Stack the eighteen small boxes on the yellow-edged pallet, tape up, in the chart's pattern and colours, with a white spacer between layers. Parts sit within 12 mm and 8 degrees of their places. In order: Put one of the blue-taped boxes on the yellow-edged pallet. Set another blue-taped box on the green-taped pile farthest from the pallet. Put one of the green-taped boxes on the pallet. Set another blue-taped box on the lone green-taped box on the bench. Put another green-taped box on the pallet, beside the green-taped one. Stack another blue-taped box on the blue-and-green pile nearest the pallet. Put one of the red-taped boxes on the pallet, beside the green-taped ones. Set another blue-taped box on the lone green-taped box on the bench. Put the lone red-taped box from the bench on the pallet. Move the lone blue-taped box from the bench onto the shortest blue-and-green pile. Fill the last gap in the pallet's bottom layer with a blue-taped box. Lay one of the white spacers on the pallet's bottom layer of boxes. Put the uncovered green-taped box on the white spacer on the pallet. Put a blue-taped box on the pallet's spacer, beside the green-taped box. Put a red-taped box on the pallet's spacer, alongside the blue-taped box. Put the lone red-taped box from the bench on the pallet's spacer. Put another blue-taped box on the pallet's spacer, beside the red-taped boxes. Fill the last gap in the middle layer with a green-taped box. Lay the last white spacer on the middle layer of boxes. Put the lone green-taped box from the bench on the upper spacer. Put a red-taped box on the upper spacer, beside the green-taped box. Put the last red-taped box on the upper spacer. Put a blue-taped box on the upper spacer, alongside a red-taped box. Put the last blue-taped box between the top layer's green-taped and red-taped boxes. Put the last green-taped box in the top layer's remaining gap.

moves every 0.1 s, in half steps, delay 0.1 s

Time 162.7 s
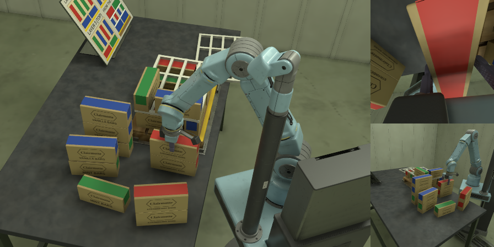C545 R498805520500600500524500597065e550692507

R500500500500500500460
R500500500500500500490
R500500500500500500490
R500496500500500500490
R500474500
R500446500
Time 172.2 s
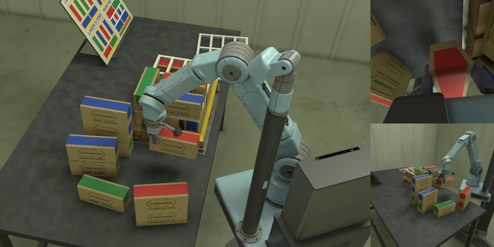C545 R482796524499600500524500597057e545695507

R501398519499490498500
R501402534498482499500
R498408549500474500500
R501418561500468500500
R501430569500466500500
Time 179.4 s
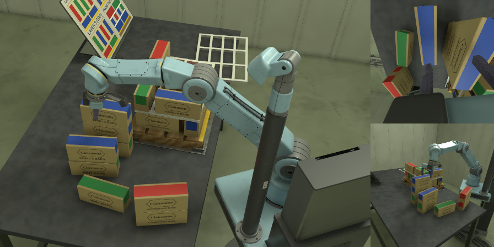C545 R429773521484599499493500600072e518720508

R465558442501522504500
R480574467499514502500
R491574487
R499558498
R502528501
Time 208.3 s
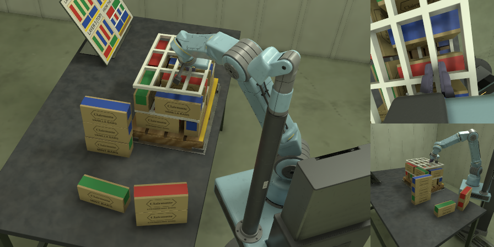C545 R513769592510588547598500480012e549692506

R498512501
R500524500
R501530498502500501500
R500528500
R500518500
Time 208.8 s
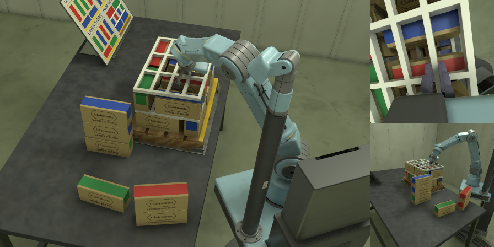C545 R512775592510587548598500480012e546694506

hold
hold
hold
R501500498498500499526
hold
hold
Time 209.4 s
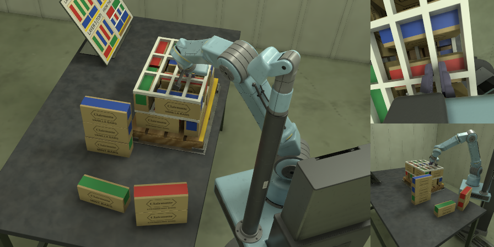C545 R512777592510587548598500480020e546694507

hold
hold
hold
R498492501
R495480503
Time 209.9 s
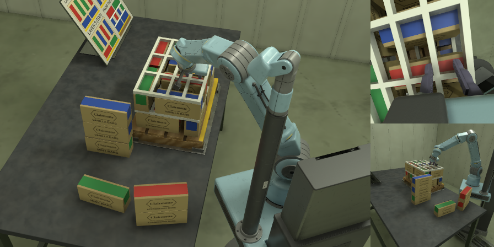C545 R512776592510588547598500480038e546694507

R496470501
R496466501
R498472499
hold
R500498500
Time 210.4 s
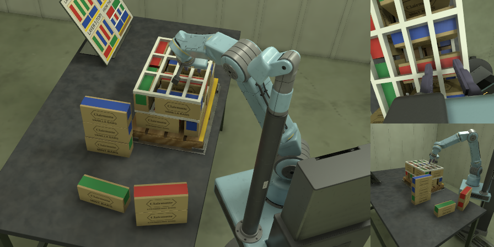C545 R511769592510588547598500480038e548692506

hold
hold
R487490480498492499534
R470482458496484501500
R454486435491476502500
R443496421489470501500
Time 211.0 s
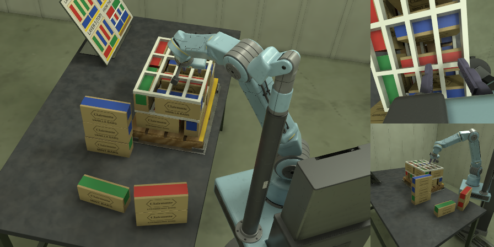C545 R507767586506589546599500488059e552690503

R440504412489468501500
R440506410488468499500
R440510412488468499500
R439512414488468499500
R440514412488468499500
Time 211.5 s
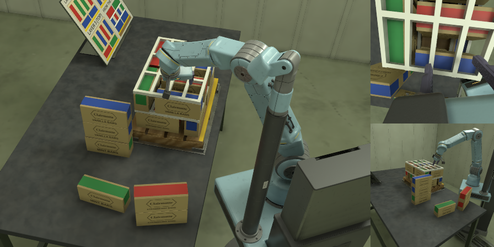C545 R491768562494593536598500518072e554689498

R439516414488470497500
R442518413490470497500
R444518413490468497500
R445520416489468495500
R441522415489468495500
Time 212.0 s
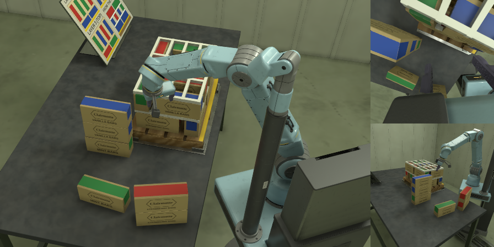C545 R476772541488596525590500543072e550690496

R443524415491470495500
R444526413491470493500e459526482
R443530415491468493500e456530481
R443532415491468493500
R448532419491470493500
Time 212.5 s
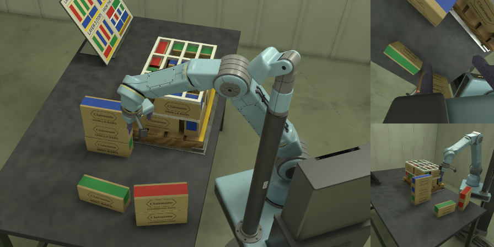C545 R459780515489599512571500570072e537699491

R446536418492470491500
R448540419494472492500
R448544419494472492500
R451550424494472492500
R454556429496472493500
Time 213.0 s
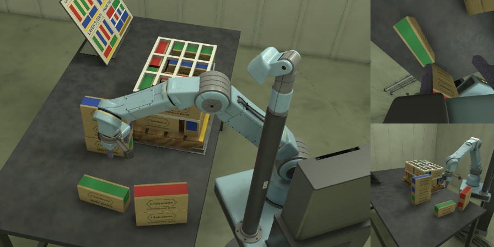C545 R447789494494600504552500585072e526709487

R459564434498476493500
R464572444497480495500
R475570464497486497500
R488558482499494498500
R496534493500498500500
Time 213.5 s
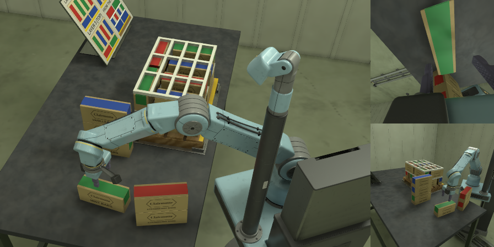C545 R436807479500600500533500594072e512726483

hold
hold
hold
hold
hold
R501520502
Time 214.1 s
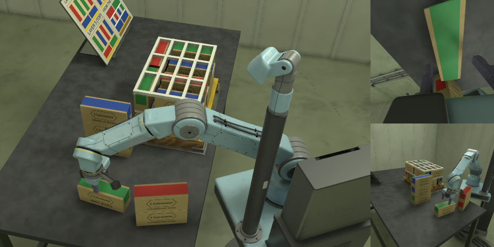C545 R436811478500600500532500595072e511728482

R503540505
R503550505
R501548504500498500500
R501542504
R502532507
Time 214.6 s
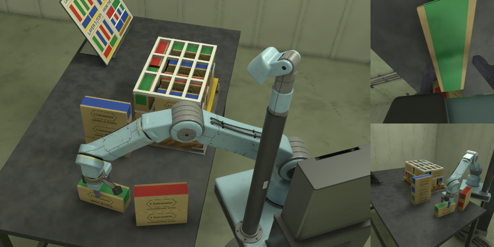C545 R436822479500600500532500595072e508733483

R503516505
hold
R500502500
hold
R500500500500500500460
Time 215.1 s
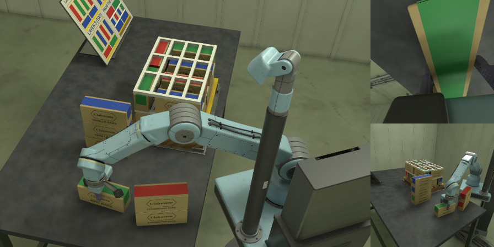C545 R436825479500600500532500595072e508734483

R500500500500500500460
R500500500500500500460
R500500500500500500460
R500500500500500500490
R500500500500500500490
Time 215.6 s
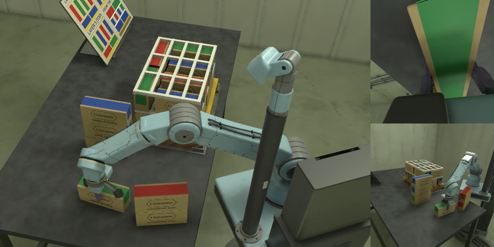C545 R436825479500600500532500595057e508734483

R500494500500500500490
R500468500
R501436502
R505410510
R508396517
R515392527
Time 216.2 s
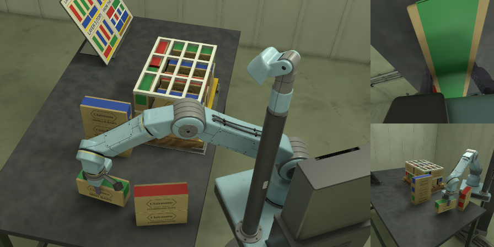C545 R437813480499600500531500595057e511728484

R521394537501498498500
R525402545
R529406552500498500500
R535414560500498500500
R537418567500496500500
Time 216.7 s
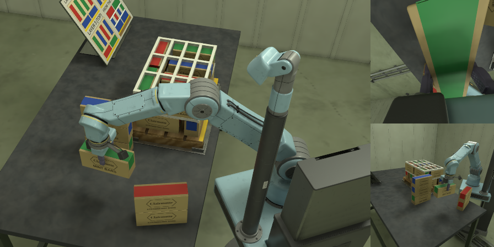C545 R443786491500600500530500595057e522713490

R538424571
R543428577501498498500
R544436579501496498500
R545440582500496500500e540470526
R548446587500496500500
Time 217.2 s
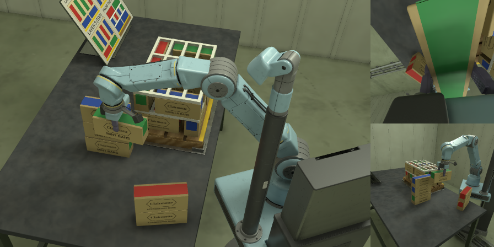C545 R454766510500600500527500596057e534702499

R550450587500496500500
R549458589
R551462592502496501500
R551470592
R551476592501496498500
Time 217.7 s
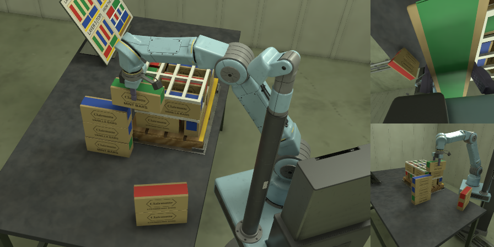C545 R469753537499600500523500597057e546695509

R552490594501496498500
R551506592500496500500
R540524570
R525536543
R512526518
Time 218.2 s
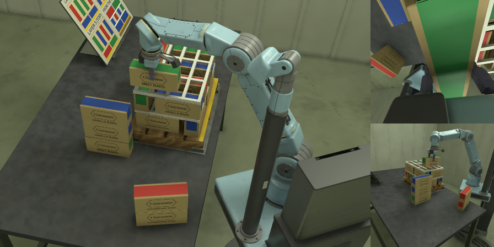C545 R481755560500600499521501598057e550694517

R503508505
hold
hold
R500508500
R500520500502498501500
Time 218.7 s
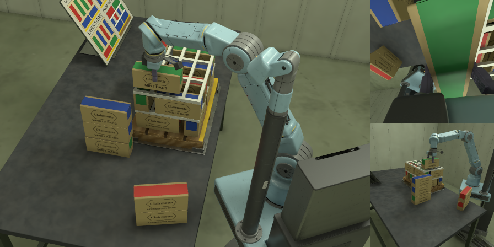C545 R482758561500600500521500598057e550695518

R500526500
R502522501
R502512501
hold
hold
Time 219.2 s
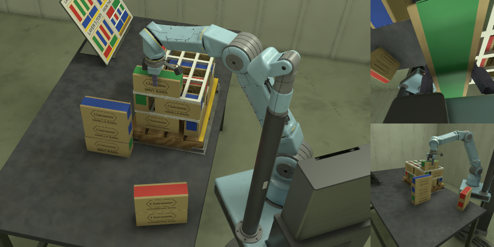C545 R482763561500600500520500598057e550695518

R500502500498502499515
hold
R500500500500500500500
R500500500
R500496500
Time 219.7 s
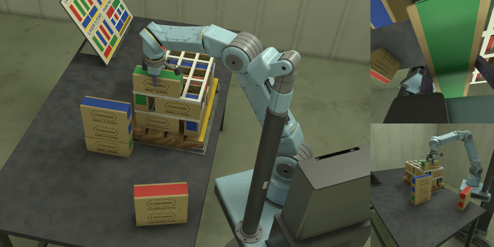C545 R482763561500600500520500598072e549695518

R499478496
R498456491
R499436481500498500500
R502428465
R507446433500494500500
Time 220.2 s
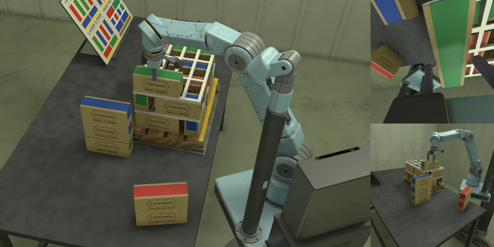C545 R482750557500600500520500598072e552692515

R509480405500490500500
R510500393501490498500
R511506391501490498500
R511512391498490499500
R511516391498490499500
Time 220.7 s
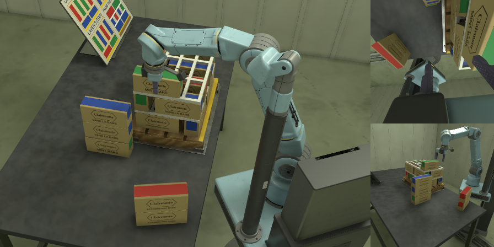C545 R484749531500600501511499599072e560687505

R510518393500490500500
R510520393500490500500
R510526393500490500500
R509528396500492500500e507494467
R509532395500492500500
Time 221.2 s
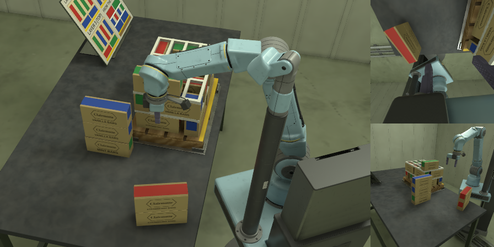C545 R487756499500600500501500600072e566684494

R508536398500490500500
R510542401498490499500
R510548401500492500500
R509556409500492500500
R508566413500492500500
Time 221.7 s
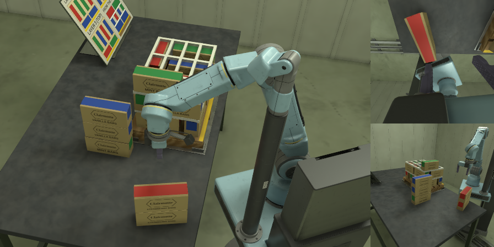C545 R490766474500600500494500600072e565684489

R504578435500494500500
R505590454500496500500
R503586476
R502566492
R500538500
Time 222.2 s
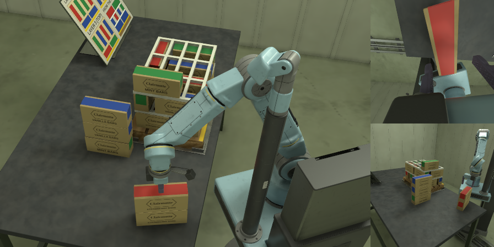C545 R491790460500600500490500599072e552690483

hold
hold
hold
hold
R500520500
R498540499500502500500
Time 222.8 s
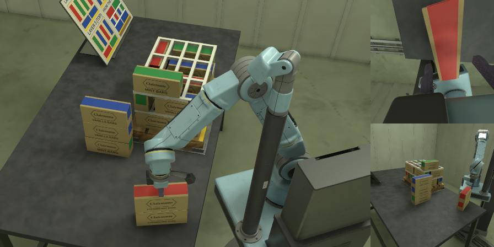C545 R491791460500600500490500599072e551690483

R498548499
R501546502
R500540506
R498532508
R499516504
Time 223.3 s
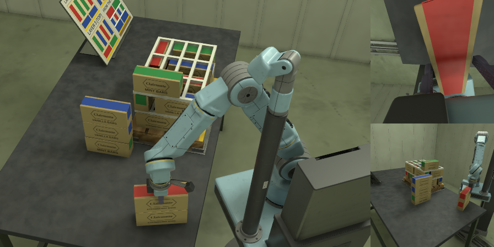C545 R491804461500600500491500600072e544695482

hold
hold
R500500500500500500460
R500500500500500500460
R500500500500500500460
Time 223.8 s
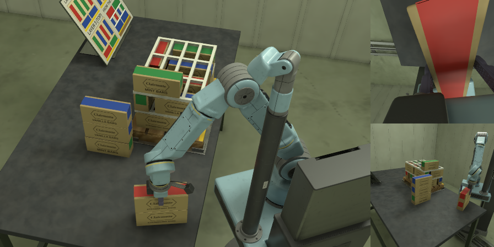C545 R491805461500600500491500600065e543695482

R500500500500500500460
R500500500500500500490
R500500500500500500490
R500496500500500500490
R501472502
R500444506500498500500
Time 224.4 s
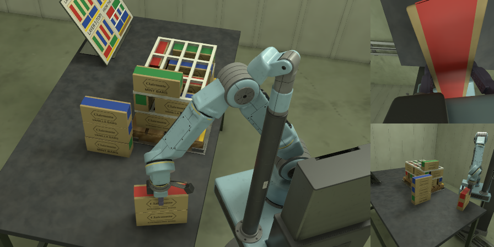C545 R491803462500600500491500600057e545694482

R499418516500494500500e551470510
R496402528500490500500
R497402541500488500500
R496408551500486500500
R497416560500482500500
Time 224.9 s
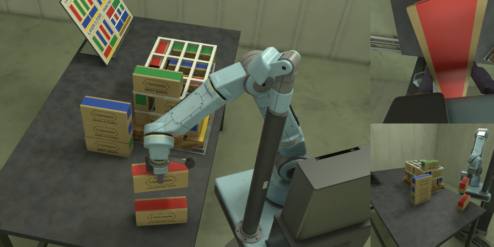C545 R490781469500600500483500599057e556688486

R500420566500480500500
R501424575500478500500
R503432578500476500500
R504436580500476500500
R507438585502474501500
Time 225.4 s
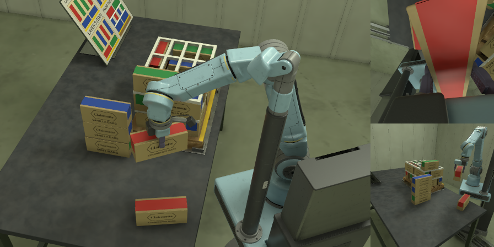C545 R491759491500600499461501592057e568683494

R513444587501472502500
R516448590499472502500
R520452591500472500500
R522454591500472500500
R526458591500472500500
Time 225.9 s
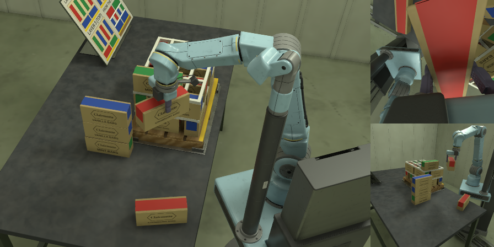C545 R495745516500600499438500578057e574681499

R530462592500470500500
R532466590502468501500
R538468592502468501500
R543472591500470500500
R545476590499470502500
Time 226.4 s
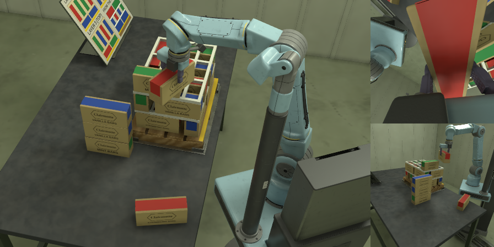C545 R504737538500600500420500560057e577681502

R549480589499468502500
R554484588502468501500
R558494589502470501500
R557502583500470500500
R556520574500472500500
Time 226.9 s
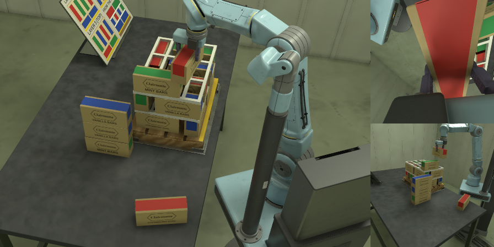C545 R518734563500600500406500534057e579681508

R549544562500478500500
R531570536500488500500
R513588512
R501582498e487504502
R499562498
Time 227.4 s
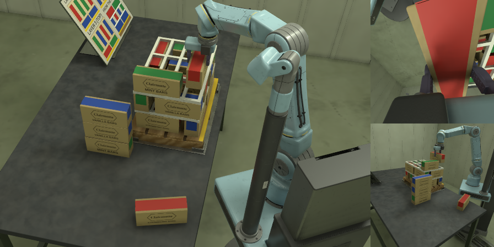C545 R527751574501600499402501520057e579683513

R499532498
R500508500
hold
hold
R501508498
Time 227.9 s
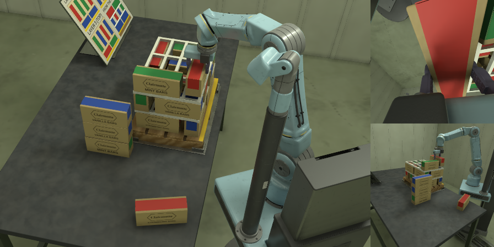C545 R527757574501600500402501521057e577683514

R501520498
R500526500
R500522500
R500512500501500502500
hold
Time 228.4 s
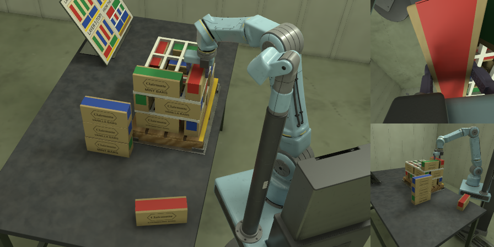C545 R527763574499600501402499521057e576683515

R500502500
hold
R500504500498500499515
hold
hold
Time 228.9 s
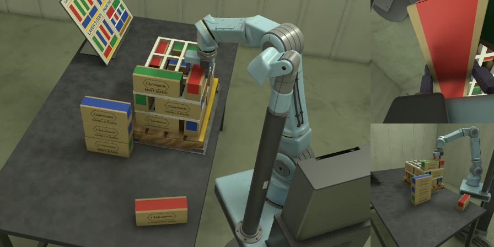C545 R527763574500600500402500521064e576684515

hold
R500496500
R504480499
R507456498
R500430494
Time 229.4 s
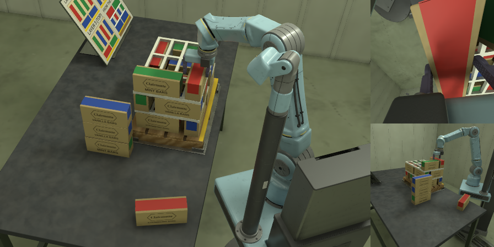C545 R528760574500600500402500520072e577683514

R488418484500504500500
R468434458498516499500
R449458429496526501500
R439484414496530501500
R442498411496532501500
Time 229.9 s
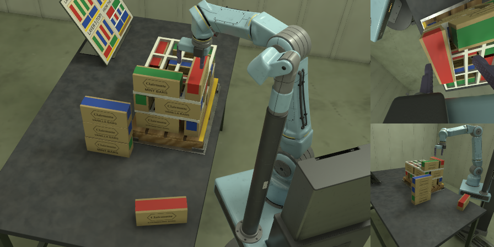C545 R520744562499600498406499534072e580682509

R446508405496532501500
R450514405496532501500
R456520406495532503500
R459524405497532503500
R461526404497532503500
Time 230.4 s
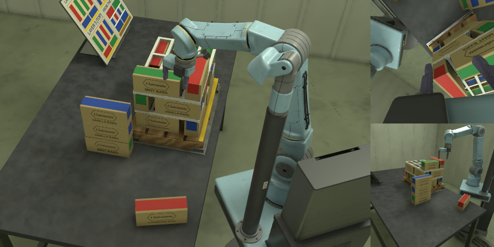C545 R506748536496600495421500561072e579681503

R465530403497532503500
R473536405497532503500
R476540402497532503500
R479542405497532503500
R483546408497530503500
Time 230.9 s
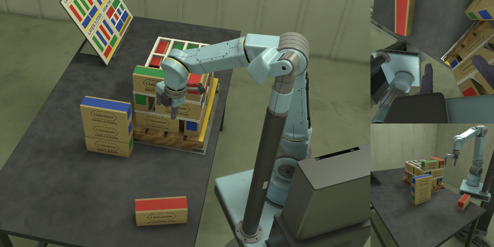C545 R497758507491599494445500583072e578681497

R487550409499528504500
R490552410499528504500
R495558409499528504500
R498564414499526504500
R500570419499526504500
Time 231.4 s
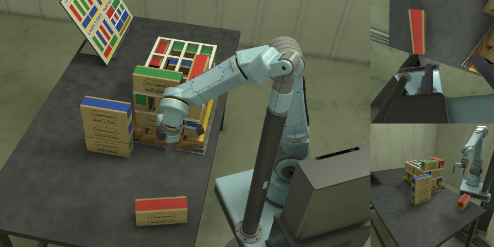C545 R495774482486599496468500595072e572682493

R503572426499524504500e459512469
R505578433499520502500
R505586439499518502500
R503592453499516502500
R504594464501512502500
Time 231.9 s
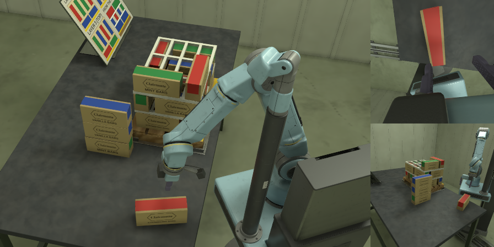C545 R496794465484599497485500599072e561686486

R502584478
R501566488499502502500
R501536498
hold
hold
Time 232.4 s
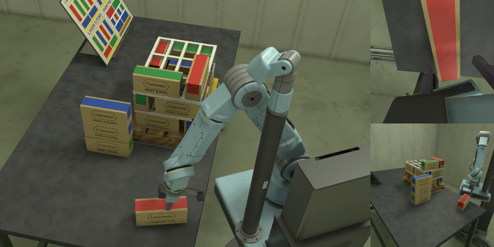C545 R496811461483598498489500599072e548693478

hold
hold
R501518498500502500500
R501538496
R501548498
R501546502
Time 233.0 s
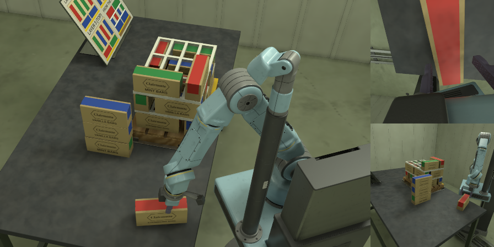C545 R496816460483598498490500599072e545695476

R500540506
R498532506
R499516504
R499504502
hold
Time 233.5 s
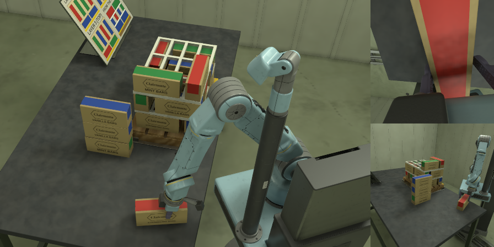C545 R496825462483598498490500599072e538700473

hold
R500500500500500500460
R500500500500500500460
R500500500500500500460
R500500500500500500460
R500496500500500500490
